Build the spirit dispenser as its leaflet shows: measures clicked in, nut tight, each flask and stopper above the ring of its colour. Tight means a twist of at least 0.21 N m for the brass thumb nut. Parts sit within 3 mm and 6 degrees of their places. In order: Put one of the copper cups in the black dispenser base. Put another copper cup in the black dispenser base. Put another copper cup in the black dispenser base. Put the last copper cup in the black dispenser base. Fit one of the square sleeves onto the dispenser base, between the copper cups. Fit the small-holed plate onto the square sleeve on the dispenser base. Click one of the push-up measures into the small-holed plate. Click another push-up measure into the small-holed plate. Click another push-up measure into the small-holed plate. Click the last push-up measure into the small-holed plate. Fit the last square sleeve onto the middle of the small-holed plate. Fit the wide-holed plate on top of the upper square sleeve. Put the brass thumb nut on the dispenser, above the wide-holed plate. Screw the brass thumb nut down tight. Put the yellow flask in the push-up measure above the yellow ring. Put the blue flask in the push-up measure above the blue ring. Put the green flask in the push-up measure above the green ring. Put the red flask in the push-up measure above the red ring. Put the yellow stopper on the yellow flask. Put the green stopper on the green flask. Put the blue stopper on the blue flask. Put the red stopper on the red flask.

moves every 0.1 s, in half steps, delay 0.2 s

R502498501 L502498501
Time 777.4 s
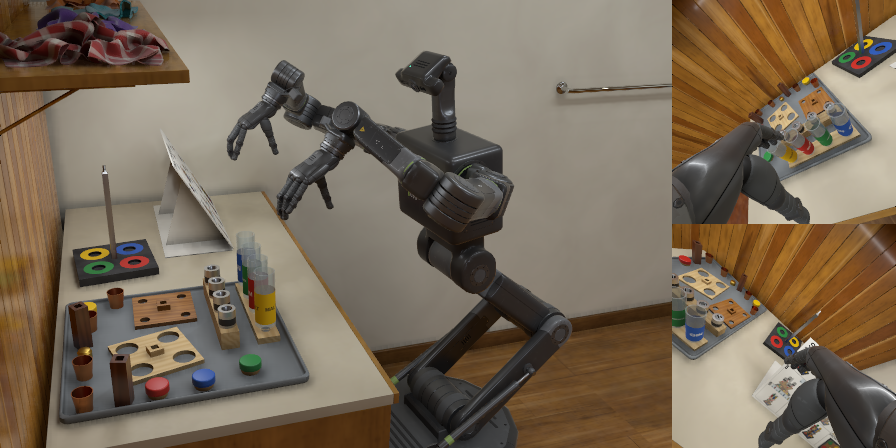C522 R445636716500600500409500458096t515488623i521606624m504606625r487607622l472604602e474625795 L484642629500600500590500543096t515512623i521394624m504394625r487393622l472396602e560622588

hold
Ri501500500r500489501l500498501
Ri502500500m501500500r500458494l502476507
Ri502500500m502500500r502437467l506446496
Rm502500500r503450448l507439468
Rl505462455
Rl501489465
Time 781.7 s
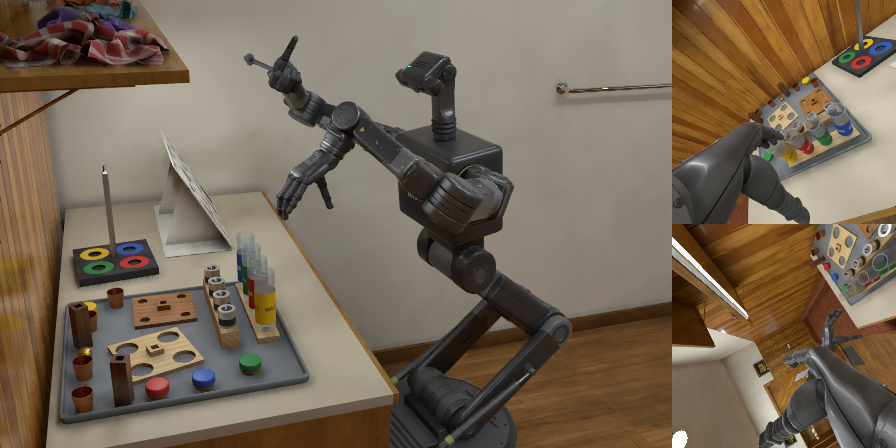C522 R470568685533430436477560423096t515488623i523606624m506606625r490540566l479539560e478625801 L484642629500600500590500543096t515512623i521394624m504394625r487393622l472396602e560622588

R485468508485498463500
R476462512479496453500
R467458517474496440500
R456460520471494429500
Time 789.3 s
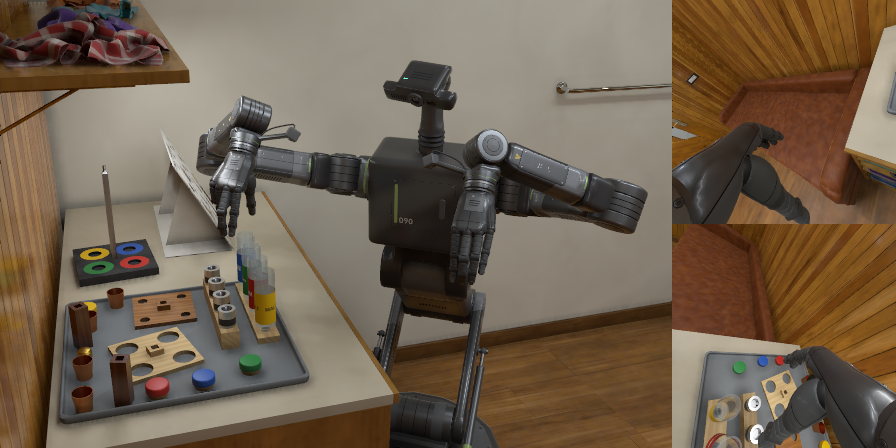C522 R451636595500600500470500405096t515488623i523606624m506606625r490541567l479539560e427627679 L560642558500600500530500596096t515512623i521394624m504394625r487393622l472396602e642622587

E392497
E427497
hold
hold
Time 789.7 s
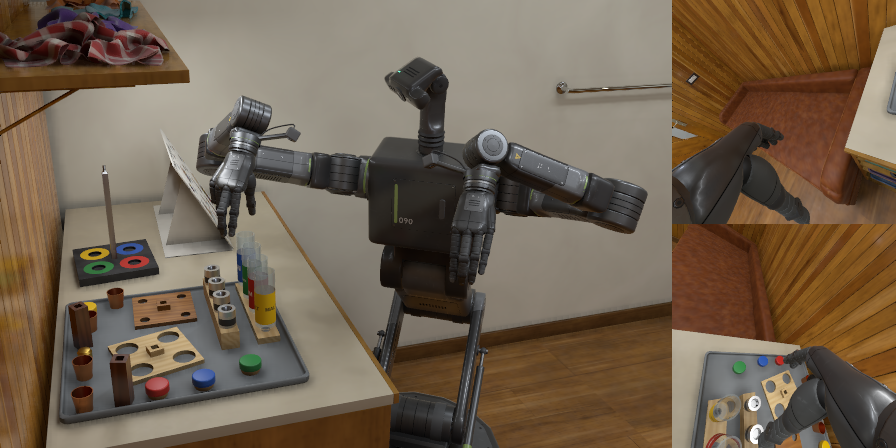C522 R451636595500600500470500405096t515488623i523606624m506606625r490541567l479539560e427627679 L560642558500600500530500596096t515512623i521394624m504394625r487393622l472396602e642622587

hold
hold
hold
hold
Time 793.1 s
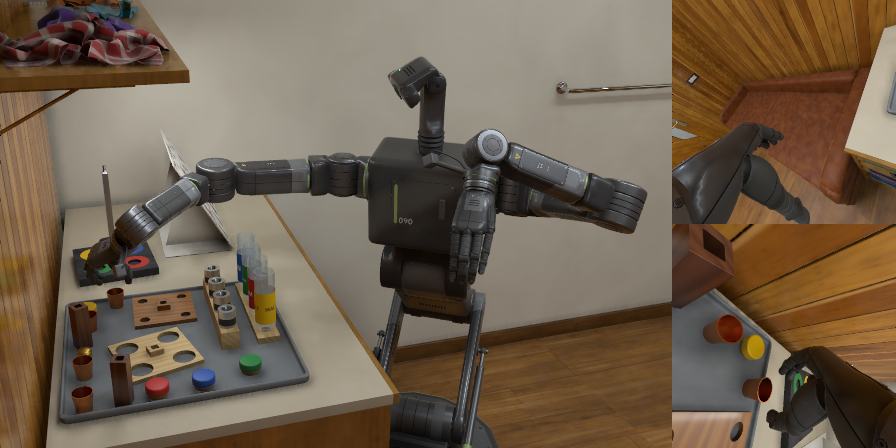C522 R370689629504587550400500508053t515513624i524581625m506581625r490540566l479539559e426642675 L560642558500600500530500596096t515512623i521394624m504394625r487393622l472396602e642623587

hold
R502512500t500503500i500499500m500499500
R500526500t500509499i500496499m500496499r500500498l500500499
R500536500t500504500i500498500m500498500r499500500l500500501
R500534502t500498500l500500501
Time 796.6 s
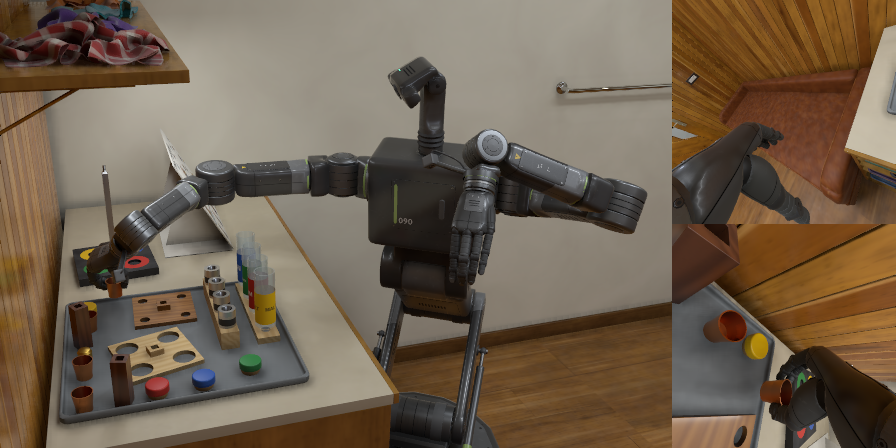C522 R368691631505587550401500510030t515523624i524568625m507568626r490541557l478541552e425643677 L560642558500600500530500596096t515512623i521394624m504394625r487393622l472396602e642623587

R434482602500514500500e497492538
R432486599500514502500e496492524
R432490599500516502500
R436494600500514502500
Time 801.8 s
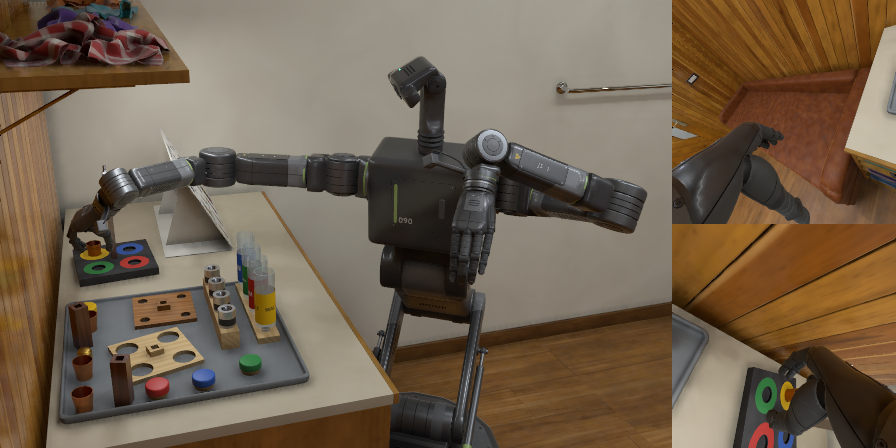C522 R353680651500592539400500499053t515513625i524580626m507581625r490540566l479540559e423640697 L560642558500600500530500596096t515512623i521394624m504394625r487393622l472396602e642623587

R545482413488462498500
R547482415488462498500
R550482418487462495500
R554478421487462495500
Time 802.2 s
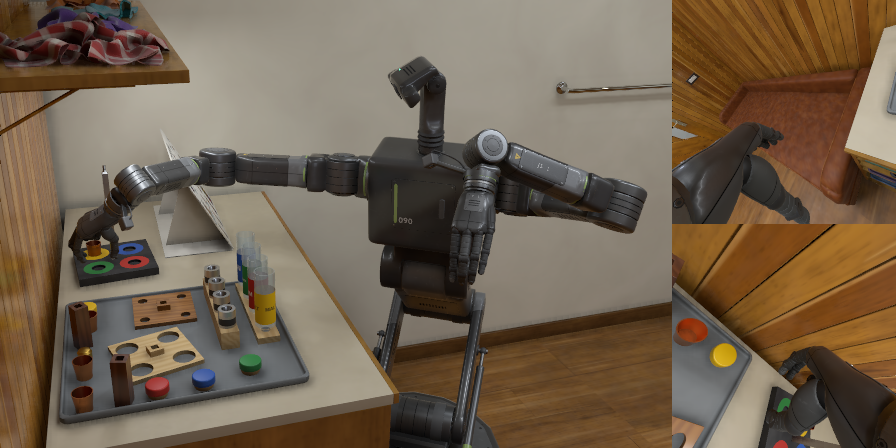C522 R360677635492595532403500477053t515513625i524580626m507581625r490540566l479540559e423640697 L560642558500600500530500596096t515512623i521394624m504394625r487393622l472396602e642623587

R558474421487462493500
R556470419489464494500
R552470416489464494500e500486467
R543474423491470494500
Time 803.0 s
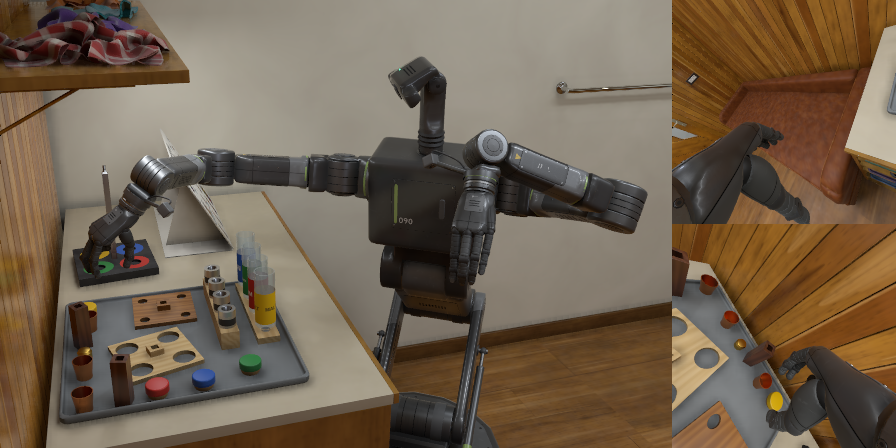C522 R378669604488598514423500436053t515513625i524580626m507581625r490540566l479540559e424637688 L560642558500600500530500596096t515512623i521394624m504394625r487393622l472396602e642623587

R502496502
hold
B501501500
B507505500
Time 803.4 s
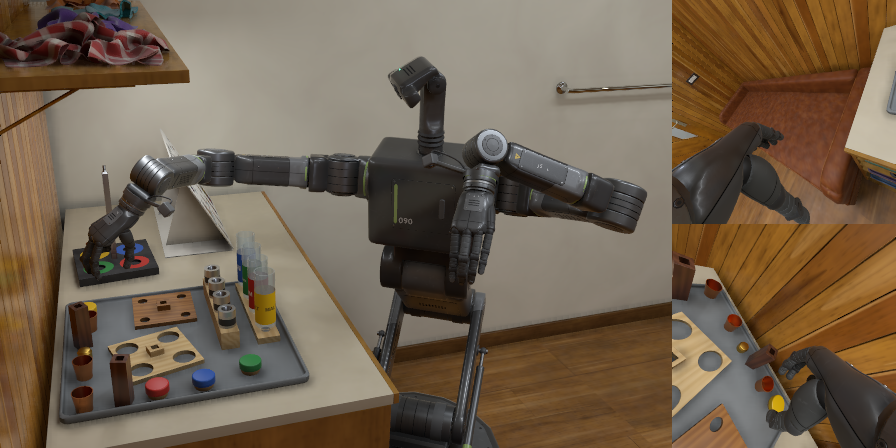C522 R378669603489598513423500436053t515513625i524580626m507581625r490540566l479540559e424637687 L560642558500600500530500596096t515512623i521394624m504394625r487393622l472396602e642622587

B518513500
R505498497 B531523499
B541530499
B546534499
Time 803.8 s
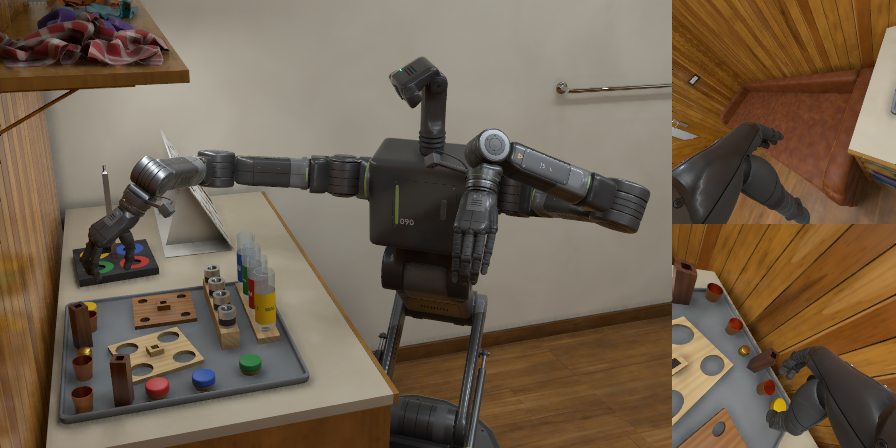C522 R381668597489599513423500436053t515513625i524580626m507581625r490540566l479540559e427637679 L562641552500600500530500596096t515512623i521394624m504394625r487393622l472396602e645623580

B547535500
B542532500
B534525499
B522516499
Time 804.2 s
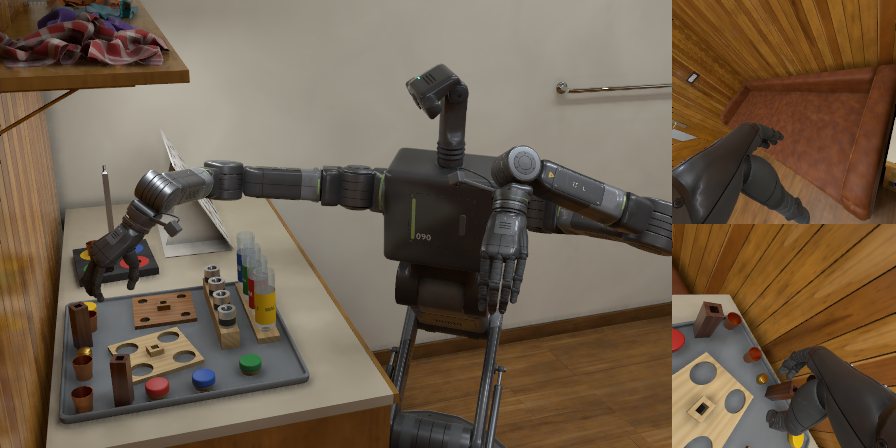C522 R388669575488598514423500436053t515513625i524580626m507581625r490540566l479540559e432637662 L570643530500600501530499595096t515512623i521394624m504394625r487393622l472396602e650623563

hold
hold
hold
hold
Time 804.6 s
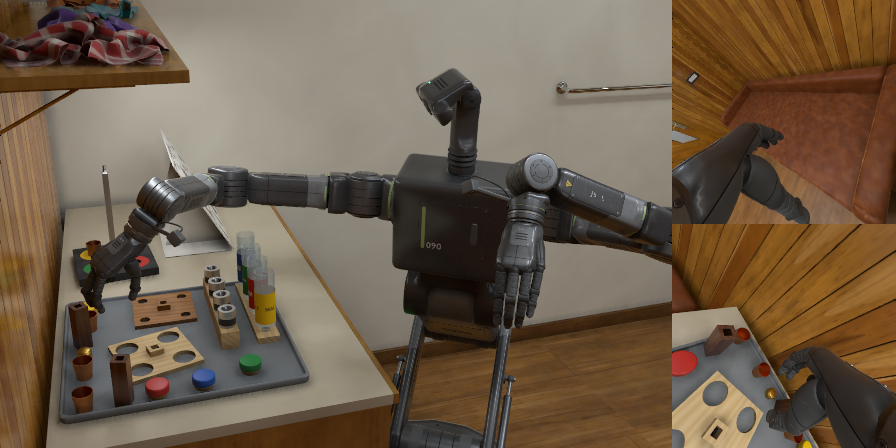C522 R391668567488598514423500436053t515513625i524580626m507581625r490540566l479540559e436637652 L573642521500600501530499595096t515512623i521394624m504394625r487393622l472396602e654622551

hold
hold
hold
hold
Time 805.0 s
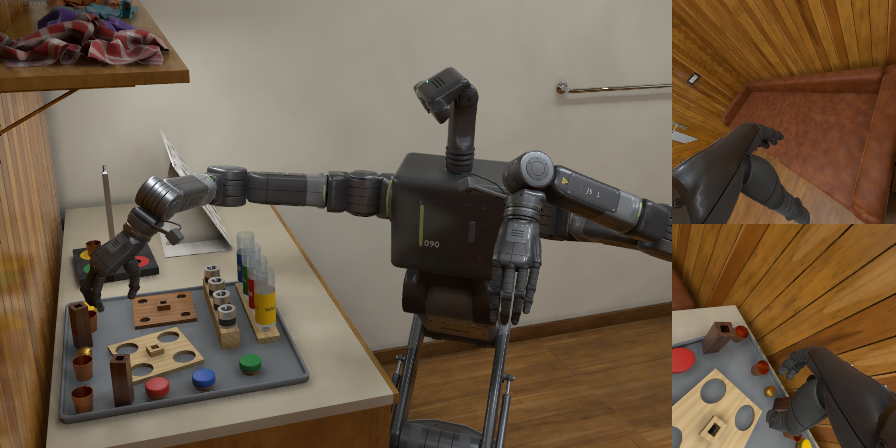C522 R391669568489598513423500436053t515513625i524580626m507581625r490540566l479540559e436637651 L572642522500600500530500595096t515512623i521394624m504394625r487393622l472396602e654623551

hold
hold
hold
R504488501e501500496 L504490501e493508495
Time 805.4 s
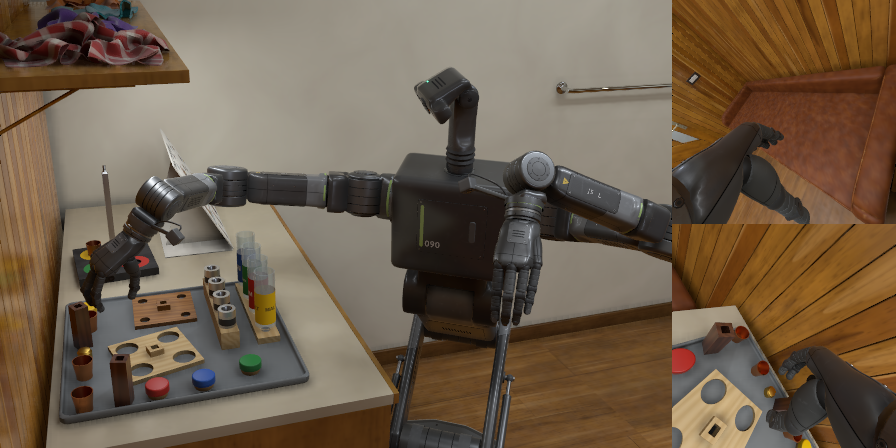C522 R391669568489598513423500436053t515513625i524580626m507581625r490540566l479540559e436637651 L572642522500600500530500595096t515512623i521394624m504394625r487393622l472396602e654622551

R504470503e503510494 L503474505e481518490
R504452503498500502500e505506487 L503456505498500502500e474514489
R504448503e508502481 L503448505e469506492
R502452502500500500500e510498477 L504454501500500500500e469504494
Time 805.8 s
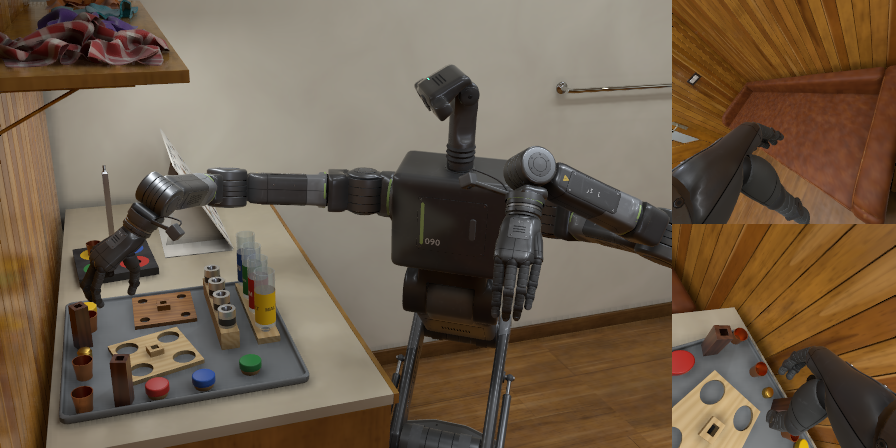C522 R391665568489598513423500436053t515513625i524580626m507581625r490540566l479540559e436638651 L572639523500600500530500595096t515512623i521394624m504394625r487393622l472396602e652624550

R502464500e513500476 L502466498e468506496
R500484498502500500500e513514476 L501486496502500498500e470520495
R502498498e507518483 Le479522494
Re502514490
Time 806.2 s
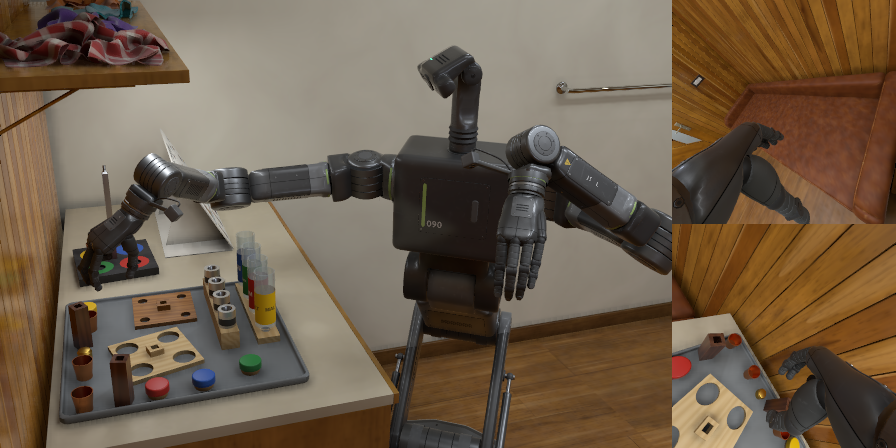C522 R391657568489599513423499436053t515513625i524580626m507581625r490540566l479540559e438638647 L572630523499600500530500595096t515512623i521394624m504394625r487393622l472396602e647625549

hold
hold
hold
R510468502
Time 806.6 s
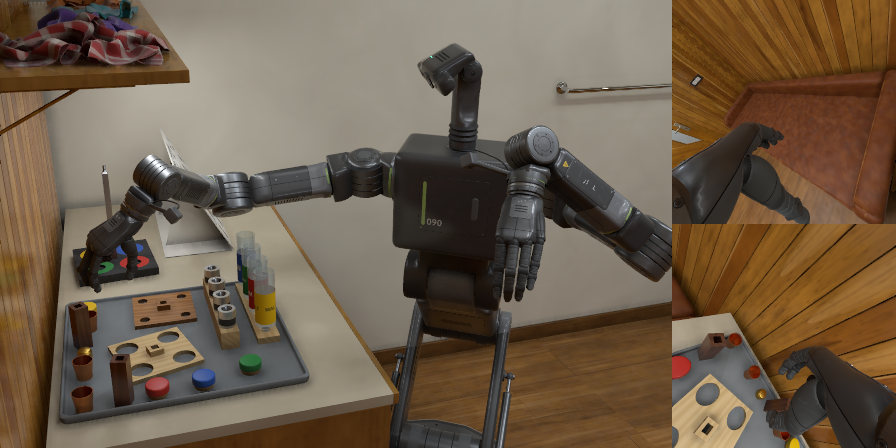C522 R391657567489598513423500436053t515513625i524580626m507581625r490540566l479540559e439640645 L572631522500600501530499595096t515512623i521394624m504394625r487393622l472396602e644628548

R522440500
R547420496
R574418495
R595424491
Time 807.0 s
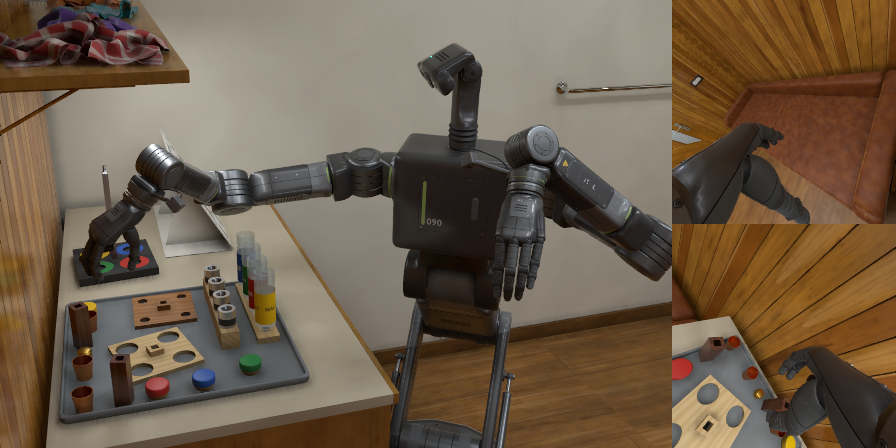C522 R393650568488598513423500436053t515513625i524580626m507581625r490540566l479540559e439639644 L572631522500600501530499595096t515512623i521394624m504394625r487393622l472396602e644628548

R606436489
R613450484
R613456480e514484456
R611464470e513468460
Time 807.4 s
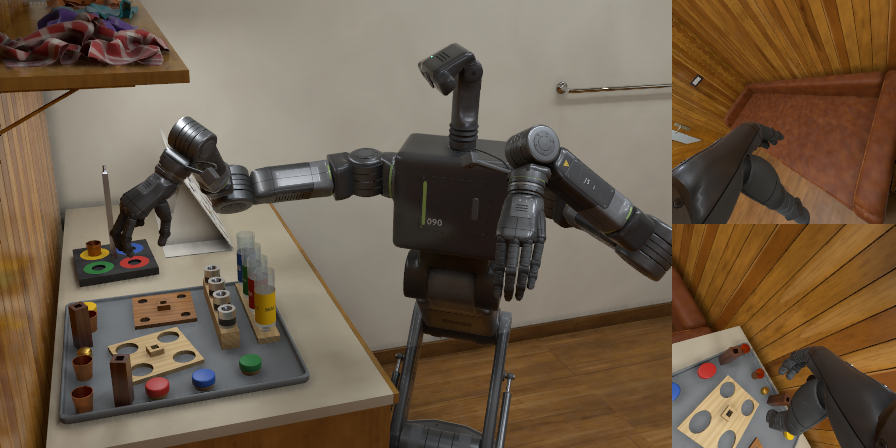C522 R414636565488598513423499436053t515513625i524580626m507581625r490540566l479540559e441635637 L572631522500600501530499595096t515512623i521394624m504394625r487393622l472396602e644628548

R599472459e515454460
R532500457e508460481
R459522458e503480494
R403546474
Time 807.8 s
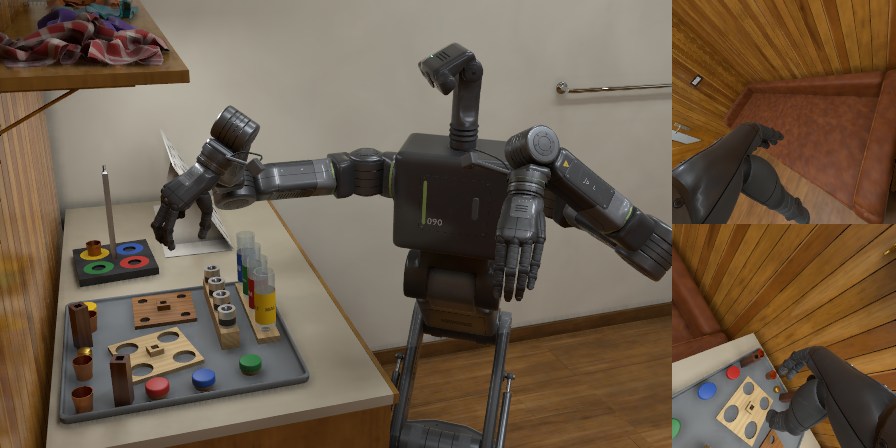C522 R432631557488598513423499436053t515513625i524580626m507581625r490540566l479540559e443627630 L572630522500600500530500595096t515512623i521394624m504394625r487393622l472396602e644627548

R391550484 L500496502
R389558496
R394558501
R398566504
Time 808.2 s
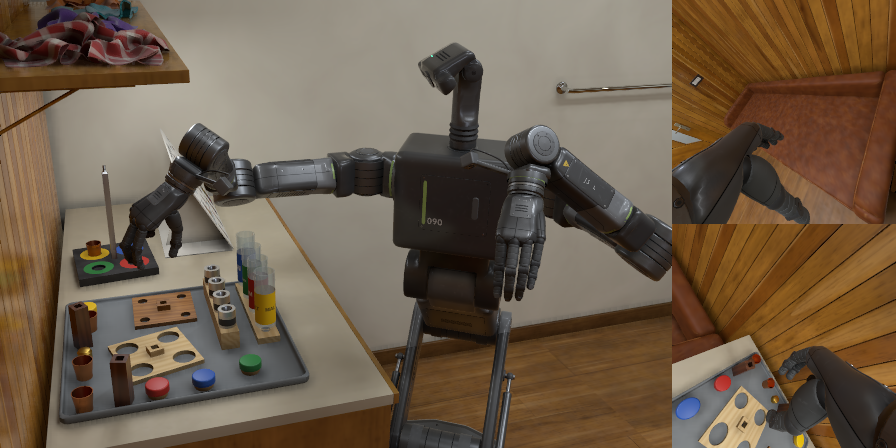C522 R414639553489598514423500436053t515513625i524580626m507581625r490540566l479540559e443628631 L572631522500600501530499595096t515512623i521394624m504394625r487393622l472396602e644628548

R403572507
R407578507
R413584509
R423592508
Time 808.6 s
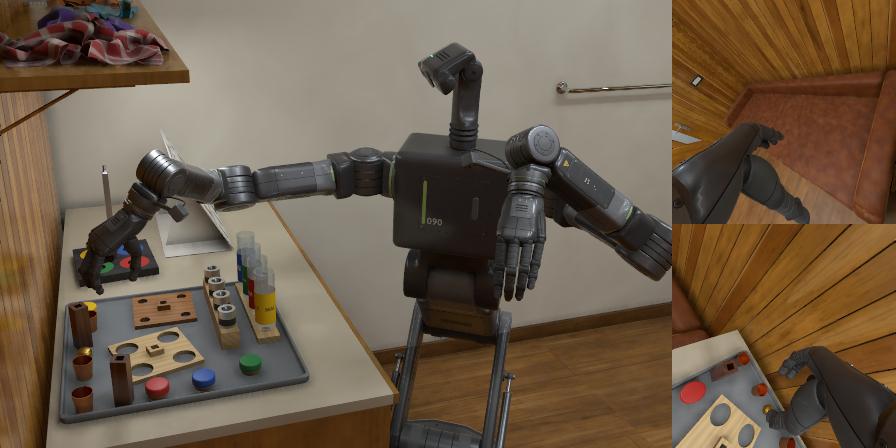C522 R394653553489598514423501436053t515513625i524580626m507581625r490540566l479540559e443632632 L572631522500600500530500595096t515512623i521394624m504394625r487393622l472396602e644628548

R433600510
R447604511
R462602509
R479584506
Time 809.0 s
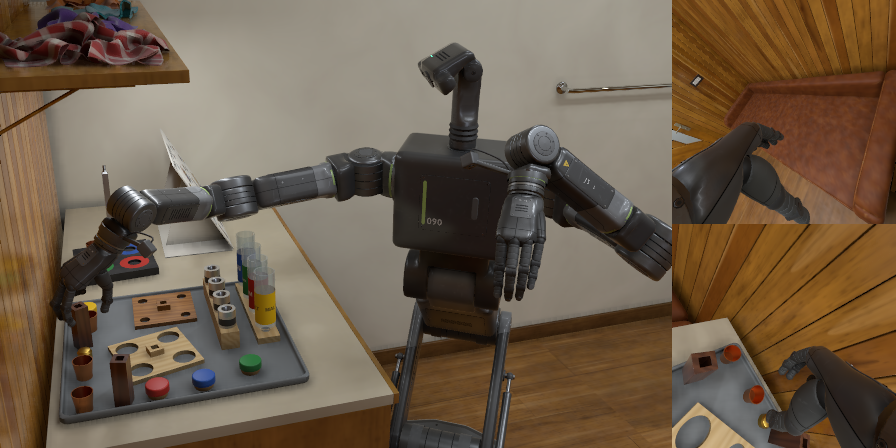C522 R379672554489598514423500436053t515513625i524580626m507581625r490540566l479540559e444637630 L572631522500600500530500595096t515512623i521394624m504394625r487393622l472396602e644628548

R489560506
R497532504
R502512502
hold
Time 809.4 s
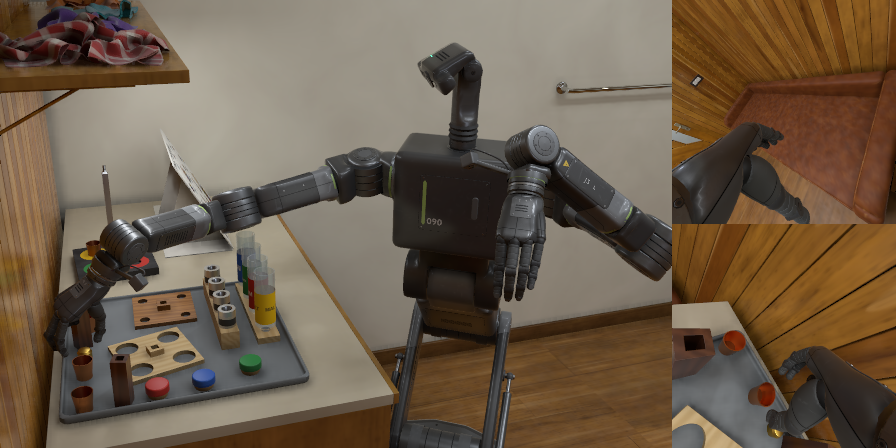C522 R375688555489598514423500436053t515513625i524580626m507581625r490540566l479540559e445643628 L572631522500600501530500595096t515512623i521394624m504394625r487393622l472396602e644628548

hold
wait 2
Re496486501
Re493478503
hold
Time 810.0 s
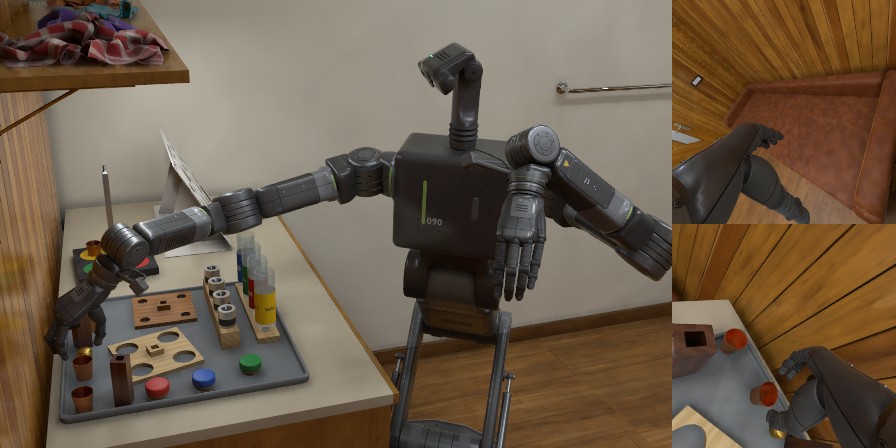C522 R375689555488598513423500436053t515513625i524580626m507581625r490540566l479540559e445644628 L572631522500600501530500595096t515512623i521394624m504394625r487393622l472396602e644628548

Re498480502
hold
Re498478500
hold
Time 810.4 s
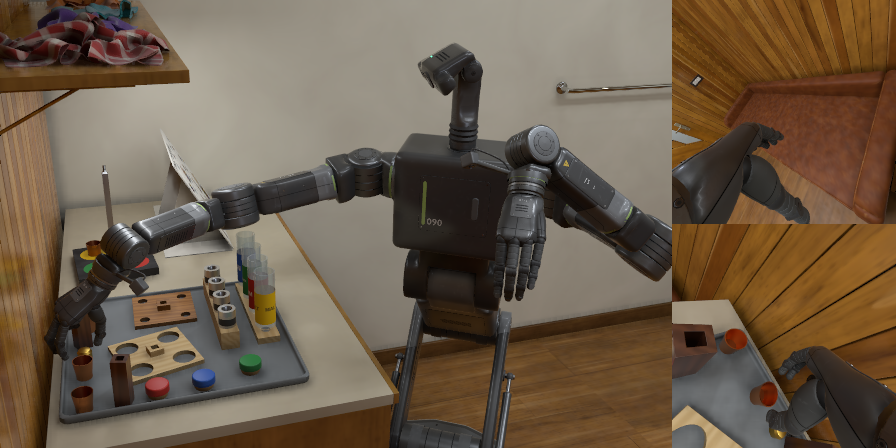C522 R375689555488598513423500436053t515513625i524580626m507581625r490540566l479540559e444641629 L572631522500600501530499595096t515512623i521394624m504394625r487393622l472396602e644628548

hold
hold
R502512502t500501500i500499500
R500528502500498500500t500506500i500497500m500498500
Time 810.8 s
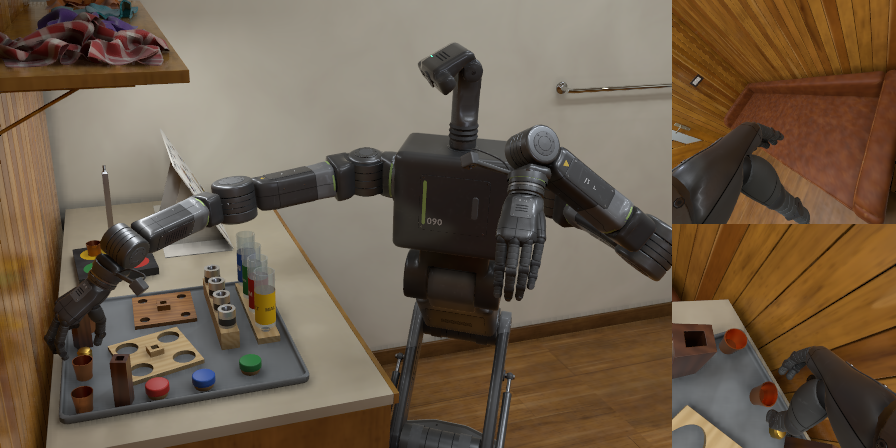C522 R375689555488598513423500436053t515513625i524580626m507581625r490540566l479540559e444638630 L572631522500600501530500595096t515512623i521394624m504394625r487393622l472396602e644628548

R500538500t500501500i500499500
R502536500t500505500i500497500m500497500
R504528501t500498500i500501500m500499500
R504520503
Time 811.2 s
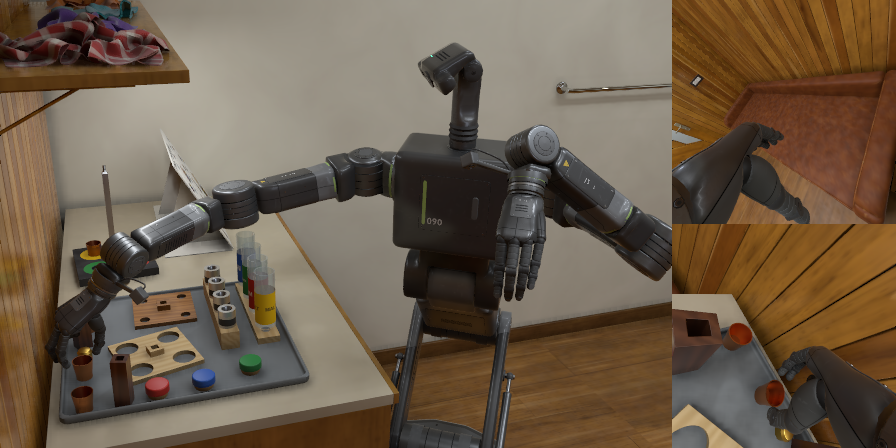C522 R375695555489598513424500435049t515516625i524579626m507580625r490540566l479540559e445640628 L572631522500600501530500595096t515512623i521394624m504394625r487393622l472396602e644628548

R504508503498500500500
hold
hold
R502496500
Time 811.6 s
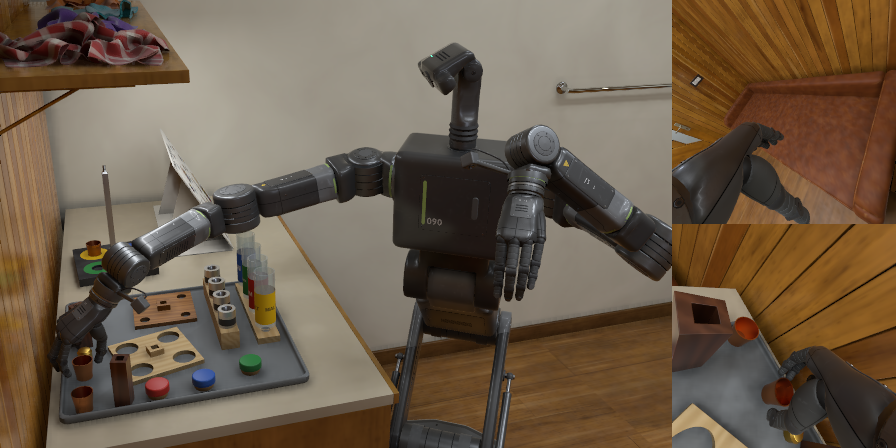C522 R375699555489599513424500435050t515514625i524579626m507579625r490540566l479540559e445642628 L572631522500600501530499595096t515512623i521394624m504394625r487393622l472396602e644628548

hold
hold
hold
hold
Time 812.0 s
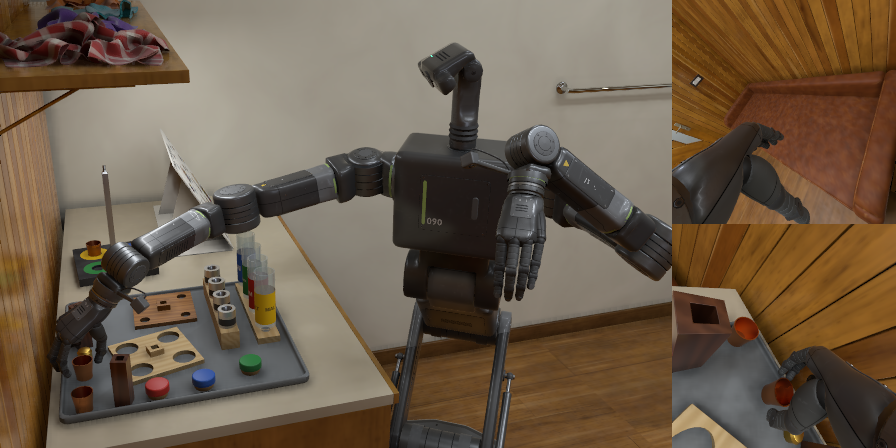C522 R375699555489599513424500435050t515514625i524579626m507579625r490540566l479540559e445642628 L572631522500600501530499595096t515512623i521394624m504394625r487393622l472396602e644628548

Rt500503500i500497500m500497500
Rt500505500i500495500m500495500
Rt500505500i500495500
Rt500505500i500494500m500495500
Rt500505500i500494500m500495500
Rt500504500i500494500m500495500
Rt500505500i500494500m500495500
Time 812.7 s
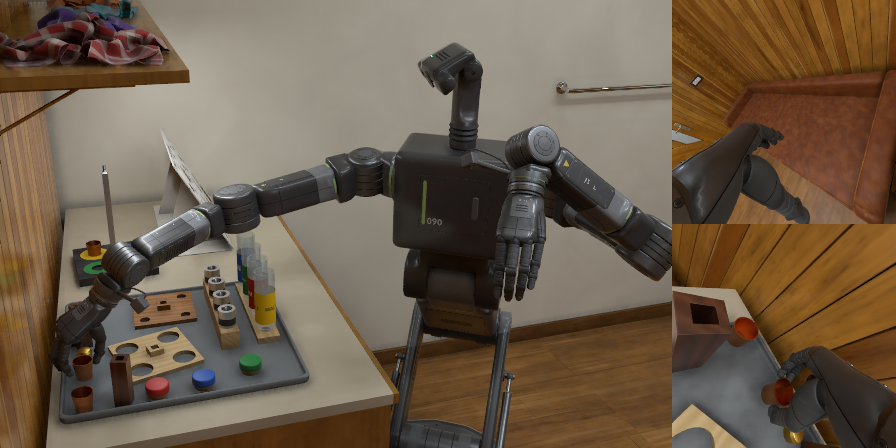C522 R375699555489599513424500435039t515519625i524574626m507574625r490540566l479540559e445642628 L572631522500600501530500595096t515512623i521394624m504394625r487393622l472396602e644628548

Rt499500500i500499500m500495500
Rt500503499i499498499m500499500
Rt500509498i499495499m500498499r500500499l500500499
Rt501513497m500497498r500500497l500500497
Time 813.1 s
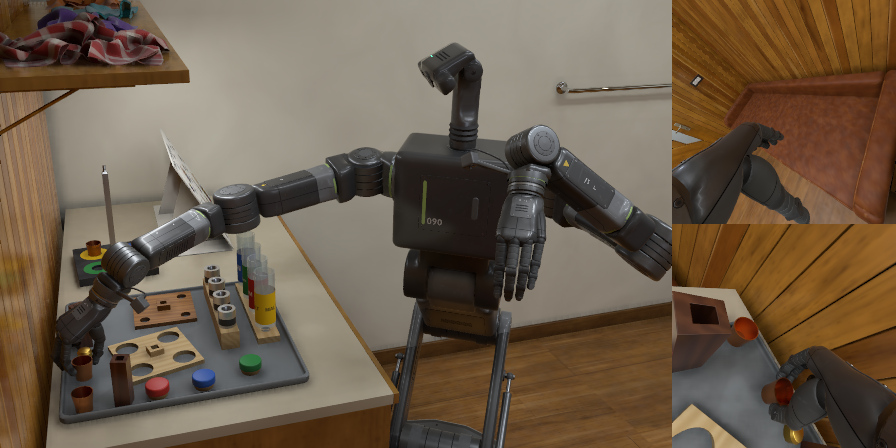C522 R375699555489599513424500435032t515521625i524569626m507568626r490540566l479540559e445642628 L572631522500600501530500595096t515512623i521394624m504394625r487393622l472396602e644628548

Ri499494499
Rm499495499r500500497
Ri499493498r500500497l501501498
Rt501510498l501501498
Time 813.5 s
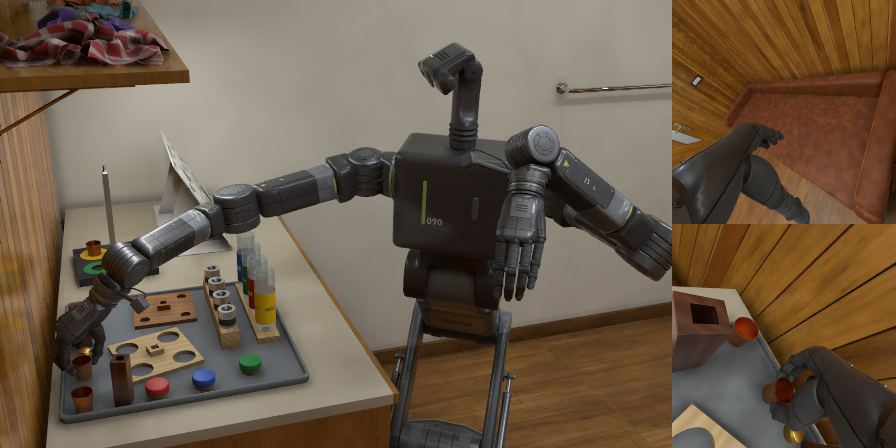C522 R375699555489599513424500435030t515523624i524569626m507569625r490540563l479540556e445642628 L572631522500600501530500595096t515512623i521394624m504394625r487393622l472396602e644628548

Rr500500497l501501498
Rl500500498
Rt501511498r500501497l500500498
hold
Rr500501498l500501498
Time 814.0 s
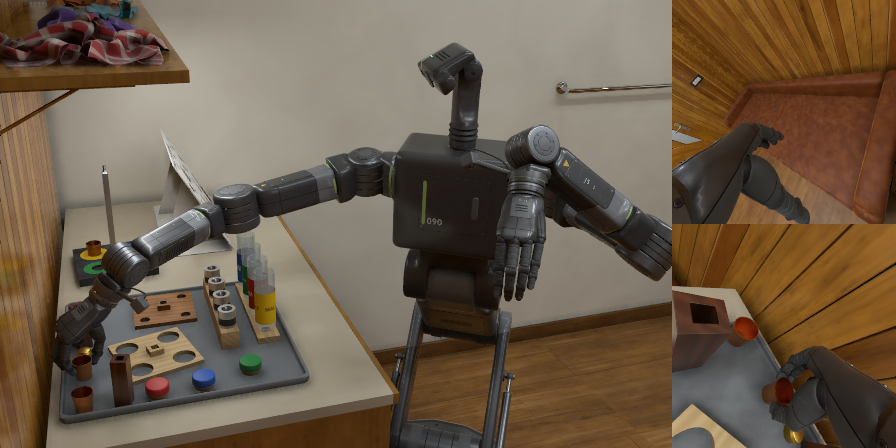C522 R375699555489599513424500435030t515523624i524568625m506568625r490540559l479541553e445642628 L572631522500600501530500595096t515512623i521394624m504394625r487393622l472396602e644628548

R504494501
hold
Rr499501499
hold
hold
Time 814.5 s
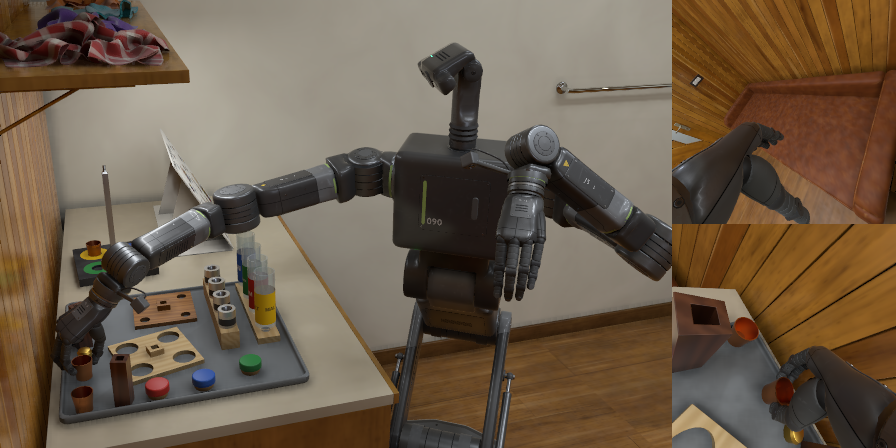C522 R375699555489599513424500435030t515523624i524568625m506568625r490542556l478542551e445642628 L572631522500600501530499595096t515512623i521394624m504394625r487393622l472396602e644628548

R503468505500502500500
R506438511500508500500
R514416535500520500500e475458548
R523414563500532500500t501512498m500495498r500501499
R525418588500540500500t501514497i499492498
